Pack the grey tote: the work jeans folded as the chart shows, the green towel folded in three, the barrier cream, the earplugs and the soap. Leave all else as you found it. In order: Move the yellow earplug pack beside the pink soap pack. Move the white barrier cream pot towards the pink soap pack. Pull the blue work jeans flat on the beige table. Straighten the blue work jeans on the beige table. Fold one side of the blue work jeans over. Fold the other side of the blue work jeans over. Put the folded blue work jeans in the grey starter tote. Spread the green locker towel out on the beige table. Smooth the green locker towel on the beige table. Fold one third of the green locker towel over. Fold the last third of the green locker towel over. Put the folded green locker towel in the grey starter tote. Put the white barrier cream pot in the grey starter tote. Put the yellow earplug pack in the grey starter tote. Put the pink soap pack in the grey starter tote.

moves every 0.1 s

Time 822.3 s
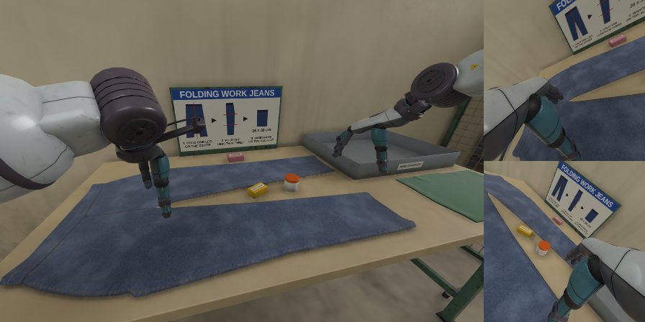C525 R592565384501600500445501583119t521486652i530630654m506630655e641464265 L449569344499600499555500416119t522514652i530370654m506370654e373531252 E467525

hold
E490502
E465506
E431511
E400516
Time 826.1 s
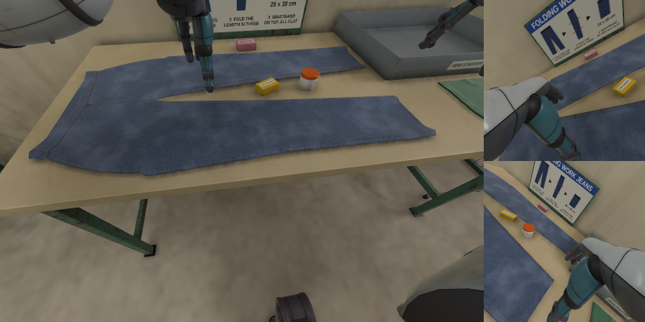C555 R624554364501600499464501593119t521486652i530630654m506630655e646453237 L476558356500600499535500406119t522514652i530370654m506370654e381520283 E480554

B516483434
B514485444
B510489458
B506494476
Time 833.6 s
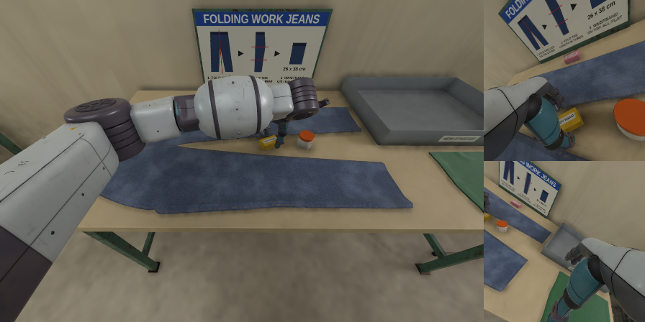C549 R663557321500600499498501600119t521486652i530630654m506630655e625443208 L527620382500600500548500412061t521483653i529402655m506401654e429567326 E500549

L500510500
L500505500
hold
hold
L500501499t500498500i500501500m500502500
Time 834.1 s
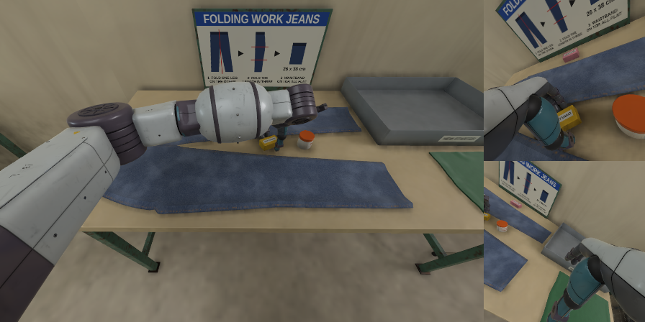C549 R663557321500600499498501600119t521486652i530630654m506630655e625443208 L527623382500600500548500412060t521483653i529402655m506402654e429568326 E500549

L499503499t500497500i500502500m500501500
Lt500492499i500506499m500502499
L500502500t500498500i500503500m500503500
Lt500496500i500505500m500506500
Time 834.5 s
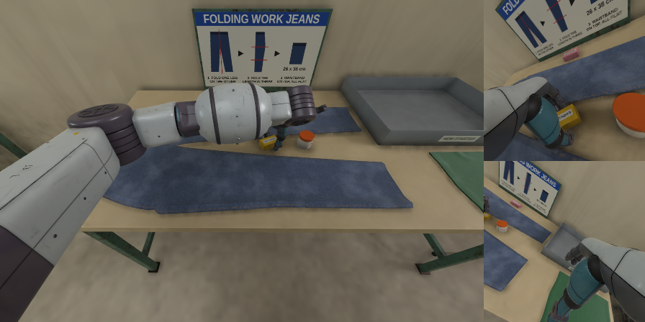C549 R663557321500600499498501600119t521486652i530630654m506630655e625443208 L527624382500600500548500412053t521478653i529406654m506404654e429569325 E500549

L500501500t500495500i500506500m500508500
Lt500491500i500510500m500510500
Lt500490500i500505500m500504500
Lt500497500i500505500m500504500
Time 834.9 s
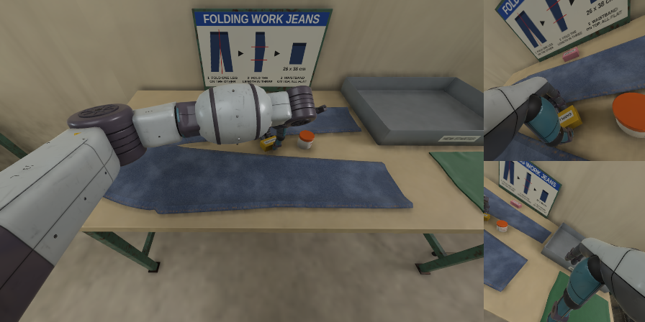C549 R663557321500600499498501600119t521486652i530630654m506630655e625443208 L527624382500600500548500412038t521472653i529414655m506413654e429569325 E500549

Lm500501500
Lt500495498i500506498m500503499
Lt501488498i500508498m500504499
Lt501487497i500508498
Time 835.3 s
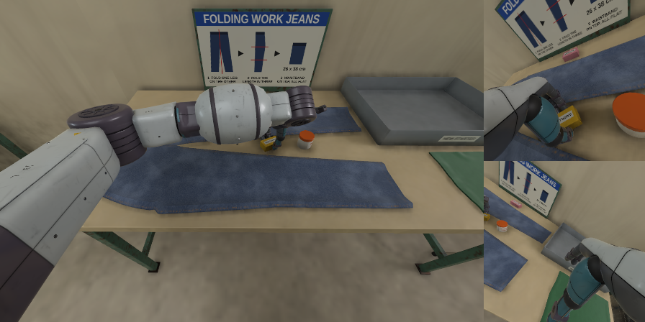C549 R663557321500600499498501600119t521486652i530630654m506630655e625443208 L527624382500600500548500412036t521471653i529416654m506415654e429569325 E500549

Lt501486497i500509498m500504499
Li500510498m500505499
hold
L500499500
L500490501500501500500
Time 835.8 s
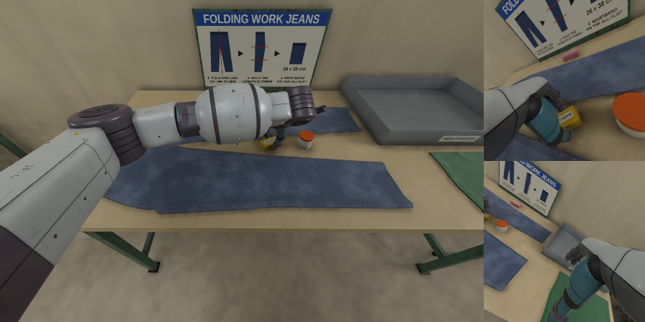C549 R663557321500600499498501600119t521486652i530630654m506630655e625443208 L527624382500600500548500412035t521471653i530416655m506415654e429569325 E500549

L499479502500502500500e497486503
R500500500 L497469505500503500500e494480504
L495466508500504500500e492480503
L493477512500505500500
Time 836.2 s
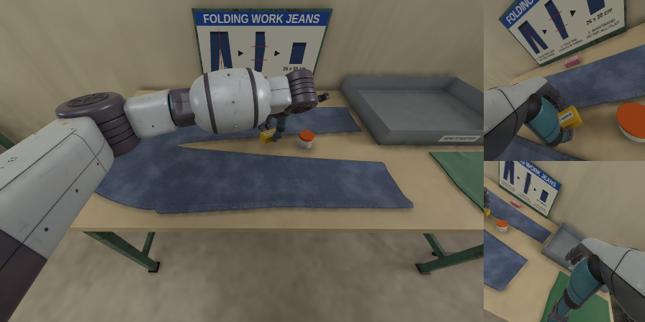C549 R663557321500600499498501600119t521486652i530630654m506630655e625443208 L526615383500600500545500411035t521471653i530416655m506415654e427562327 E500549

L490490517500506500500
L487500523500507500500
L484500529500507500500
L480500534500506500500e486494498
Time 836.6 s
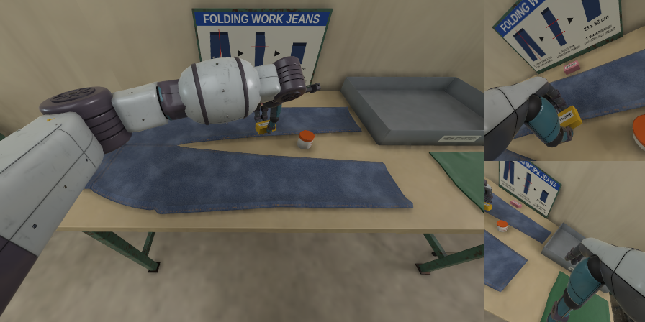C549 R663557321500600499498501600119t521486652i530630654m506630655e625443208 L521611393500600500535500407035t521471653i530416655m506415654e422560326 E500549

L478499539500506500500e487493498
L476499543501506499500e487494498
L474501546501507499500e489496498
L472501548501507500500e492497498
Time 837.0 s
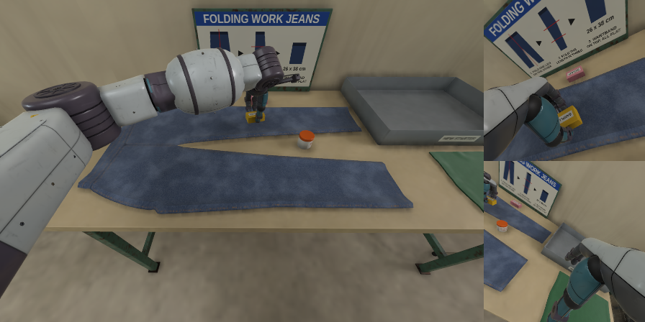C549 R663557321500600499498501600119t521486652i530630654m506630655e625443208 L511611410500600499527499404035t521471653i530416655m506415654e418557326 E500549

L472500550501506500500e498497500
L473500551501506499500e501497501
L473500551501507499500e503498501
L474499549501507499500e507497502
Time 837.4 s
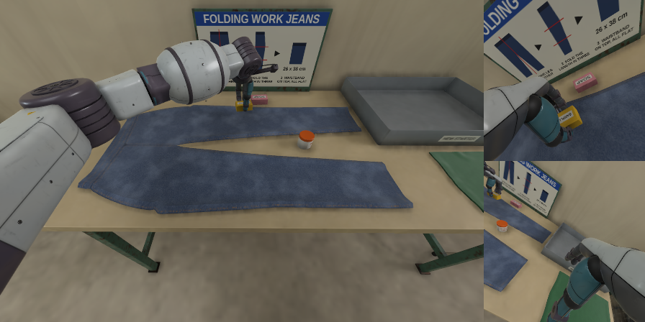C549 R663557321500600499498501600119t521486652i530630654m506630655e625443208 L499611431500600499517499402035t521471653i530416655m506415654e419556326 E500549

L475500547502506500500e512498503
L478500544502506500500e516498504
L480501541501506500500e521499504
L484503537501506499500e523499504
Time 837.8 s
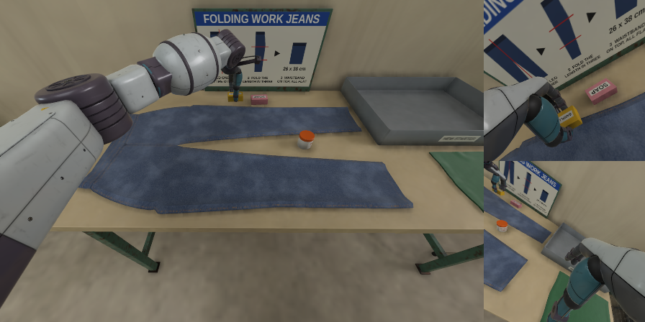C549 R663557321500600499498501600119t521486652i530630654m506630655e625443208 L490611449500600498508499400035t521471653i530416655m506415654e426555328 E500549

L487506532502505500500
L490517526502504500500
L493526520501503500500
L496528514501502500500
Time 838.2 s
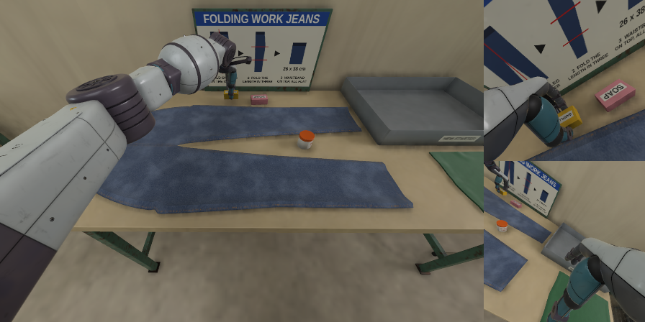C549 R663557321500600499498501600119t521486652i530630654m506630655e625442208 L485615459500600499502499400035t521471653i530416655m506415654e438556329 E500549

L498521509
L499511505
hold
hold
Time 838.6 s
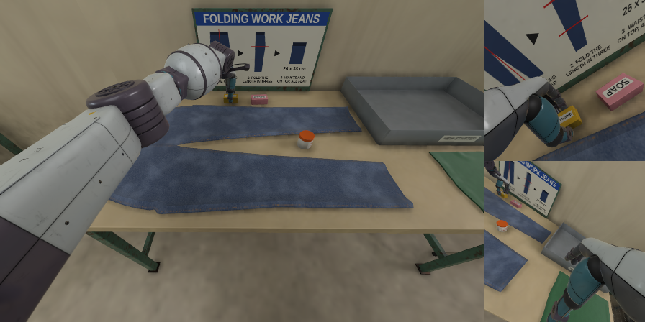C549 R663557321500600499498501600119t521486652i530630654m506630655e625443208 L484622463500600500501500400035t521471653i530416655m506415654e443558329 E500549

hold
hold
L500502500
L500503500
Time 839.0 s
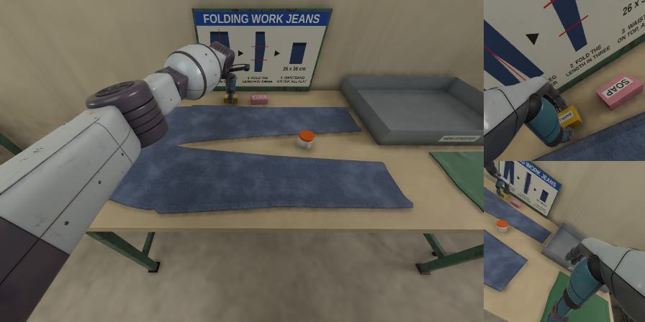C549 R663557321500600499498501600119t521486652i530630654m506630655e625443208 L484622463500600500501500400035t521471653i530416655m506415654e443558329 E500549

L500504499
L500504499
L500504500
L500504500500501500500
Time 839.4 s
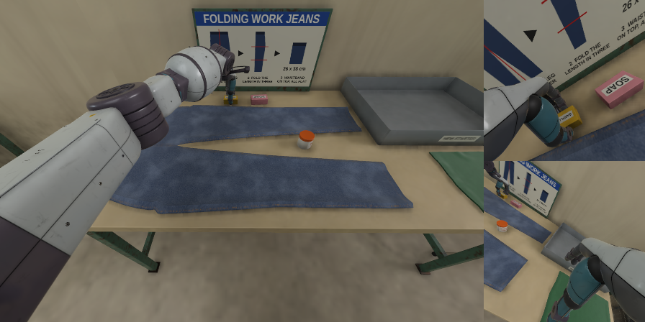C549 R663557321500600499498501600119t521486652i530630654m506630655e625443208 L484624462500600500501500400035t521471653i530416655m506415654e443559329 E500549

L500504500
L500500500500500500500
hold
hold
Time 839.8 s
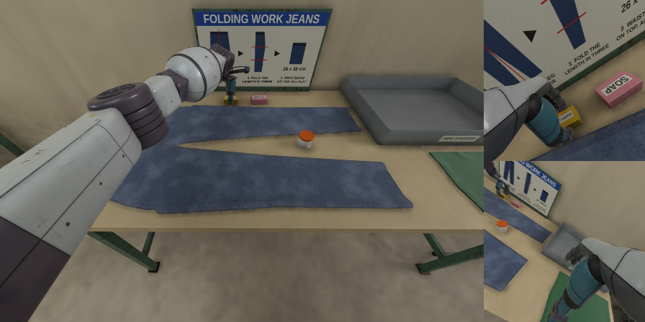C549 R663557321500600499498501600119t521486652i530630654m506630655e625443208 L484624462500600500501500400035t521471653i530416655m506415654e443560329 E500549

hold
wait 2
Lt502488498i500508498m500505498
Lt501495499i500504499m500502499
Lt500501500i500499500m500499500
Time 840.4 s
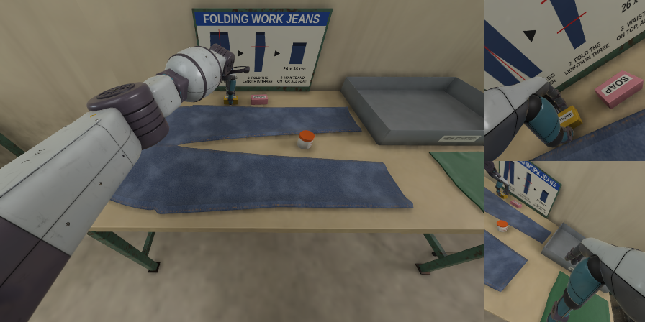C549 R663557321500600499498501600119t521486652i530630654m506630655e625443208 L484624462500600500500500400037t522472653i530415655m506415654e443559329 E500549

hold
Li500499500m500499500
Lt500501500i500499500m500499500
Lt500502500i500498500m500498500
Lt500506500i500493500m500493500
Lt500508500i500491500m500492500
Lt500505500i500493500
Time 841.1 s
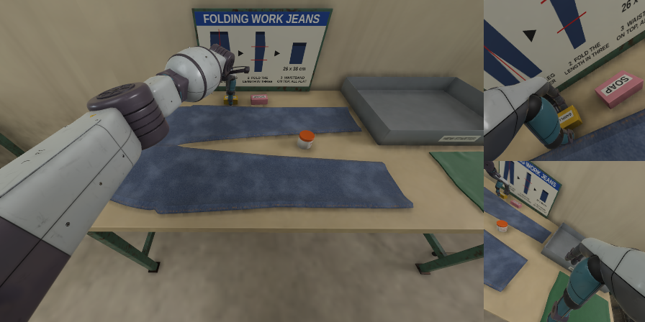C549 R663557321500600499498501600119t521486652i530630654m506630655e625443208 L484624462500600500501500400046t521476653i530410655m506409654e443559329 E500549

Lt500501500
hold
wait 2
L500490500t500501500m500499500
L499479499i500499500
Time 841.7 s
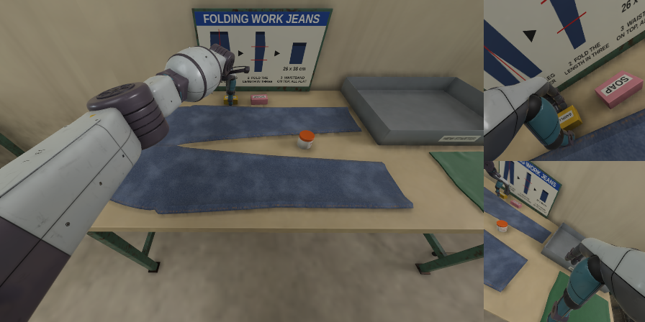C549 R663557321500600499498501600119t521486652i530630654m506630655e625443208 L484623462500600500500500400054t521479653i530405655m506405654e443559329 E500549

L497469498m500499500
L494469496
L490476495
L484487494
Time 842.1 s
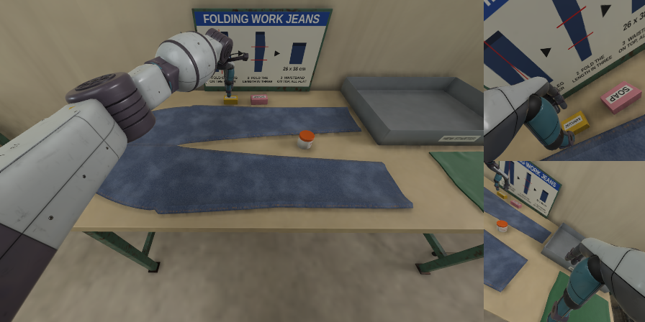C549 R663557321500600499498501600119t521486652i530630654m506630655e625443208 L482611461500600501501501400055t521480653i530404655m506404654e435555329 E500549

L476494492
L467495491e461498494
L458495489
L453495487500500500500
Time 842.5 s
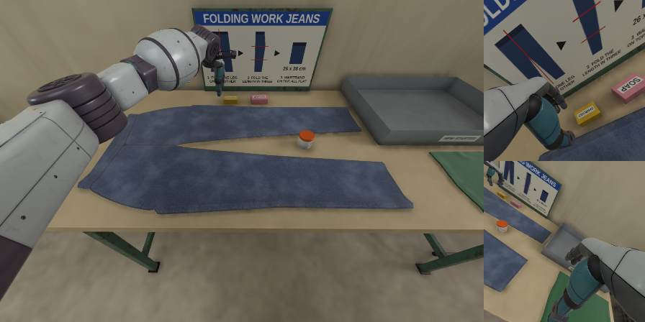C549 R663557321500600499498501600119t521486652i530630654m506630655e625443207 L470608457500600501501501400055t521480653i530404655m506404654e420554326 E500549

L449496486
L446497486e453501484
L444498486e455500483
L444498486e458499482
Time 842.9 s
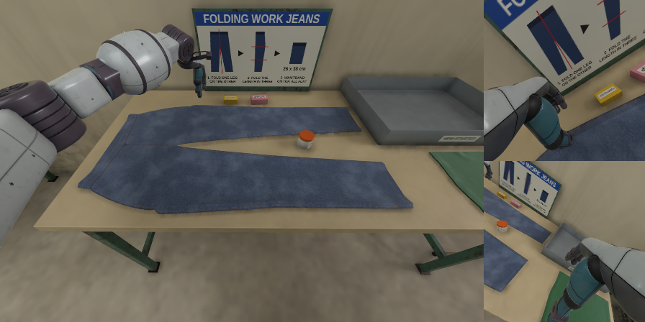C549 R663557321500600499498501600119t521486652i530630654m506630655e626443207 L448607451499600501501501400055t521480653i530404655m506404654e400555319 E500549

L446499486e461500481
L449499486e465501482
L452501486e468501482
L455500487
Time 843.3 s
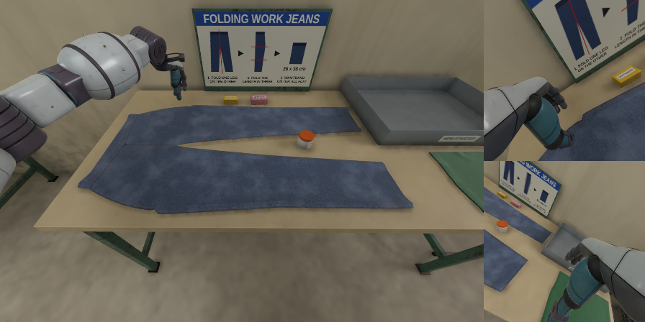C549 R663557321500600499498501600119t521486652i530630654m506630655e626443208 L426607445500600501501501400055t521480653i530404655m506404654e385556311 E500549

L456501487
L456503487
L456504486
L458505486e477500482
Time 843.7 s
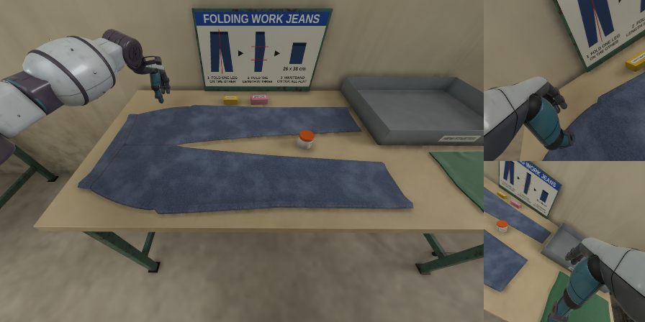C549 R663557321500600499498501600119t521486652i530630654m506630655e625443208 L408608439500600501500501400055t521480653i530404655m506404654e374557303 E500549

L461506487e479498483
L466505490
L474505492
L483502494
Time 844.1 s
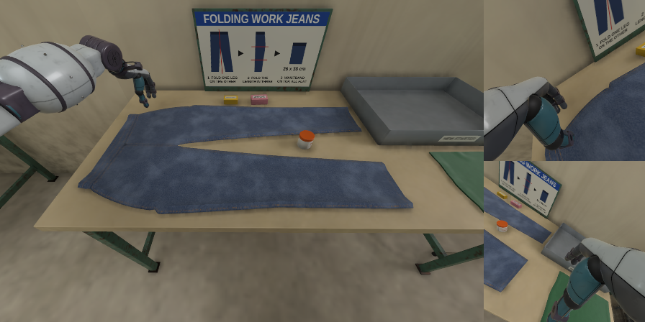C549 R663557321500600499498501600119t521486652i530630654m506630655e626443208 L394610434500600501500501400055t521480653i530404655m506404654e367557297 E500549

L491501497
L497501499
hold
hold
hold
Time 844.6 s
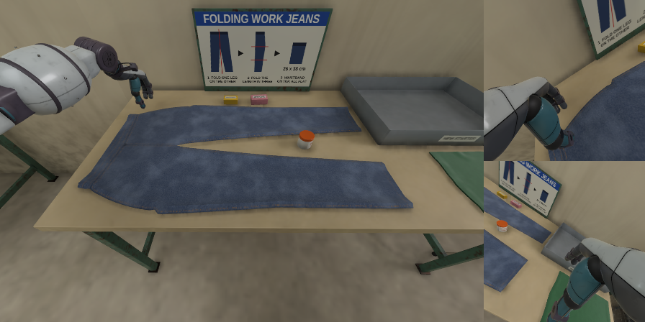C549 R663557321500600499498501600119t521486652i530630654m506630655e625443208 L392610433500600500500500400055t521480653i530404655m506404654e365557296 E500549

hold
R500501501501500500500
R501502502502500500500
R501503502503499501500
R501503503503499501500
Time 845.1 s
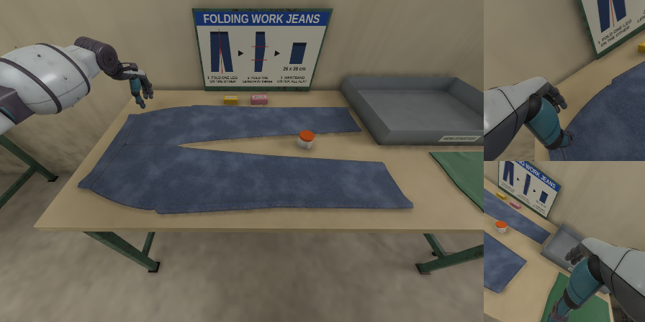C549 R663557321500600502498498600119t521486652i530630654m506630655e628444206 L392611433500600500500500400055t521480653i530404655m506404654e366557296 E500549

R502504504504499501500e510508495
R502505506505499501500e512510493
R501506507506499501500e516514490
R501507508507499501500e518517489
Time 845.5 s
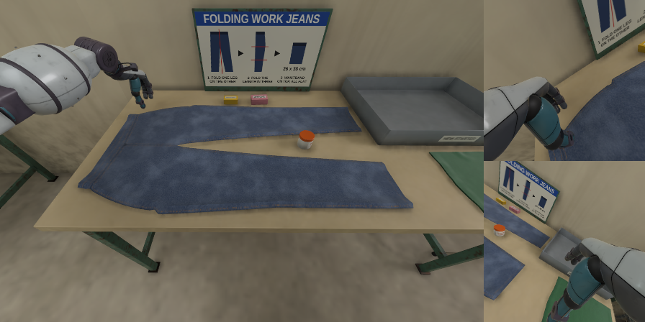C549 R663559324498600508497492600119t521486652i530630654m506630655e633449203 L392611433500600500500500400055t521480653i530404655m506404654e366557296 E500549

R501508508508500502500e519519488
R501509509509500502500e521523488
R500510511509499501500
R499510513509499501500
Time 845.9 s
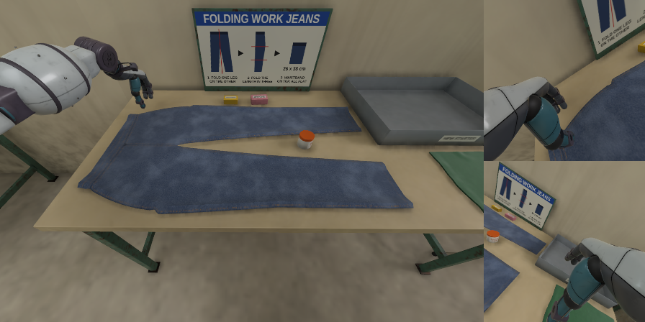C549 R663562328496598520496480598119t521486652i530630654m506630655e641457199 L392610433500600500500500400055t521480653i530404655m506404654e365557296 E500549

R498511514509500501500e525530490
R497512515509500501500e524531492
R496512517509500501500e525535492
R494513518509500502500e526540493
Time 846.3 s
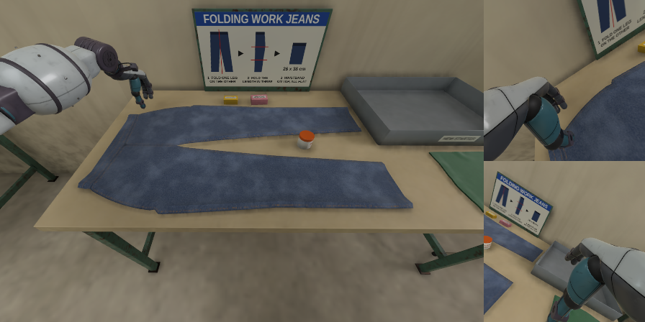C549 R662567335494595532496468595119t521486652i530630654m506630655e651471195 L392611434500600500500500400055t521480653i530404655m506404654e366557296 E500549

R492513520509500501500e525541495
R490514521509500501500e524543497
R487514522508500501500
R484514524507500501500
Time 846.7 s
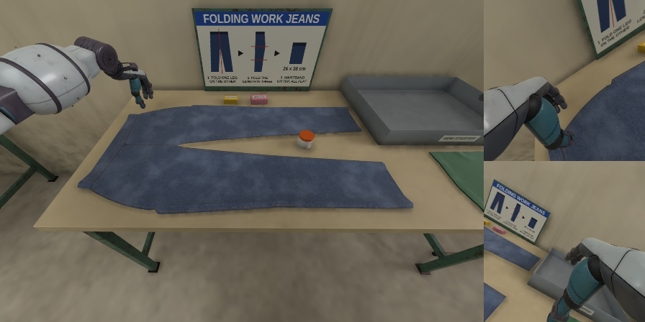C549 R659572343492591542497458591119t521486652i530630654m506630655e661487195 L392610433500600500500500400055t521480653i530404655m506404654e365557296 E500549

R481513525507500501500
R477513526506500501500
R474512527505499500500e517548514
R471511528504499500500e516550516
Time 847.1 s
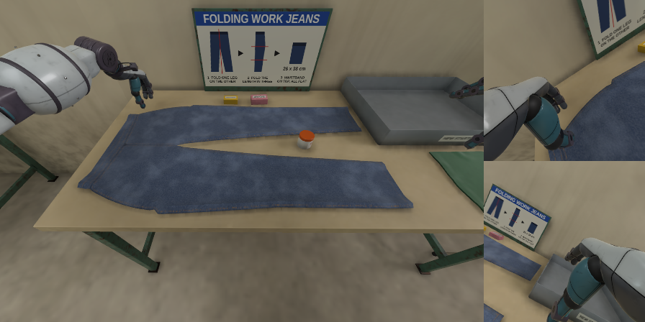C549 R649578355491586550497450586119t521486652i530630654m506630655e669506199 L392610434500600500500500400055t521480653i530404655m506404654e365557296 E500549

R468512528503499500500e513549521
R466511528502499500500e511548523
R465512527501498500500e508544526
R464511527500498500500e505541531
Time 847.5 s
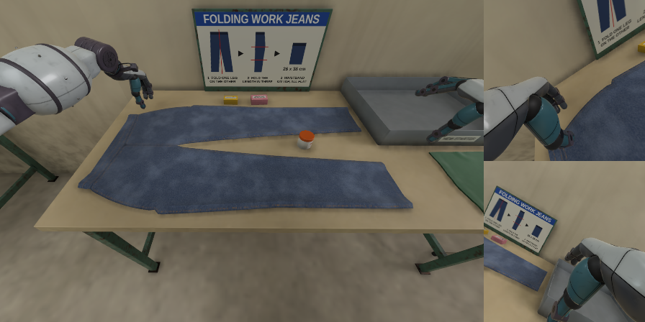C549 R635583366489585552496447585119t521486652i530630654m506630655e673526209 L392610434500600500500500400055t521480653i530404655m506404654e365557296 E500549

R464515526497499500500e503540534
R464514525496500501500
R464516522495500500500
R465517520493500500500
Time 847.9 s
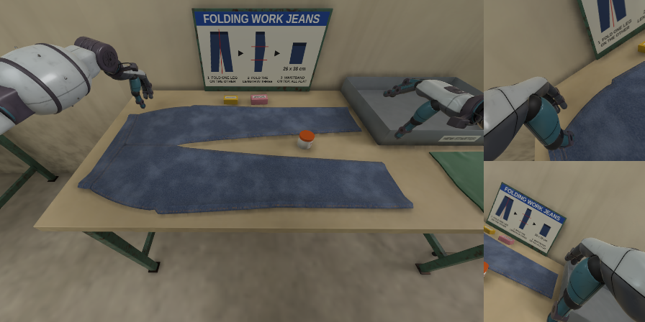C549 R622588375488587548495452587119t521486652i530630654m506630655e674541223 L392610434500600500501500400055t521480653i530404655m506404654e365557296 E500549

R464517518492500499500e494528538
R463517516491500499500
R462515514491499499500
R462516511491498499500
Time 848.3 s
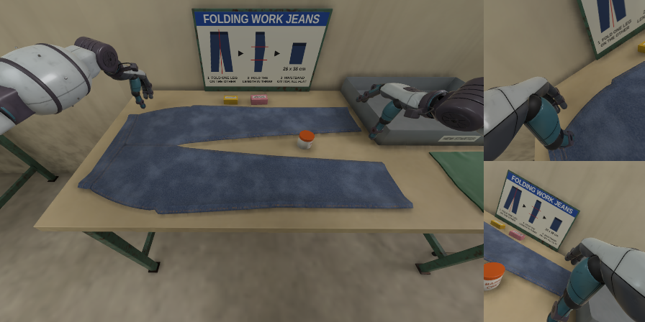C549 R605597382489593535494464593119t521486652i530630654m506630654e670553239 L392611434500600500501500400055t521480653i530404655m506404654e365557296 E500549

R462513509491497498500e488518536
R462511506491497497500e487514536
R463508505491497497500
R464508503491496497500
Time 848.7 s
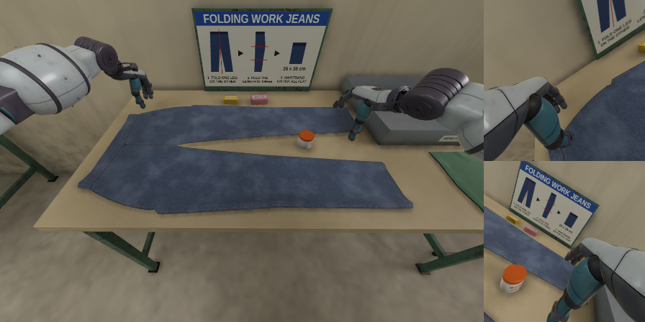C549 R589602384491597522489477597119t521486652i530630654m506630654e665559253 L392610433500600500500500400055t521480653i530404655m506404654e365557296 E500549

R466506502492495497500
R468504500493496497500
R470503499493496497500
R472502498494496497500
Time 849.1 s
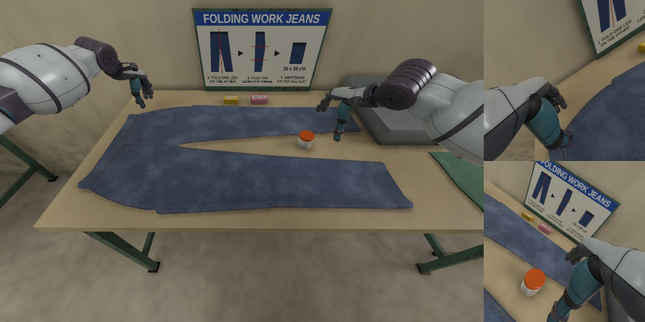C549 R576604383494599511482488598119t521486652i530630654m506630654e659564265 L392610434500600500500500400055t521480653i530404655m506404654e365557296 E500549

R476501498494496497500 L500500500
R479500498495496497500
R481500498496496497500
R484500497497497498500e492497514
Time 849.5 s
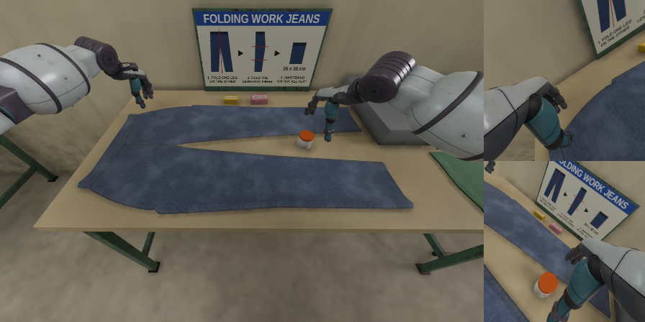C549 R568605382498600504477496597119t521486652i530630654m506630654e654565273 L392610434500600500500500400055t521480653i530404655m506404654e365557296 E500549

R487499498497498499500e494497511
R492499498498498499500
R494500499
R497500500499499499500
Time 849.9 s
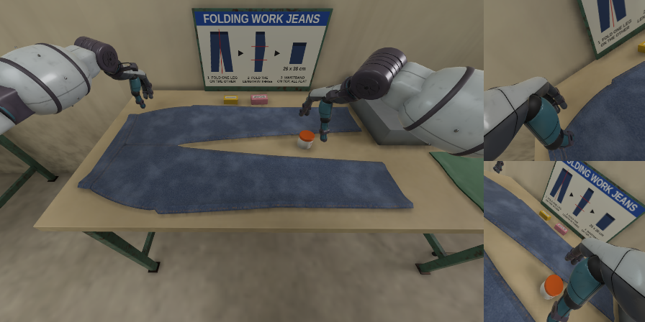C549 R563604381500600501473499596119t521486652i530630654m506630654e652565276 L392610434500600500500500400055t521480653i530404655m506404654e365557296 E500549

R499500500
hold
hold
R499502500t500501500i500499500m500499500
R498504499t500504501i500496501m500495500
